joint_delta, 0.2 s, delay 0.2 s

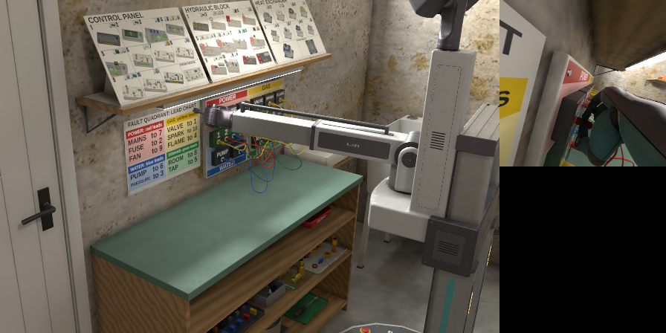R joints -9 92 299 -71 -83 111, 904 -74 318, 41 -49 -77, -9 -86 50, 0, tips 15 37 104, 20 57 102, 7 33 70, -8 29 64, -17 31 57. Torso joints 688. Base. Camera -382 1827 1027, 48 -80 -37, -85 -52 2

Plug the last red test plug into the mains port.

R500500500501499498500t502509495i501491495m500500500r500500499l501500501 B500500500
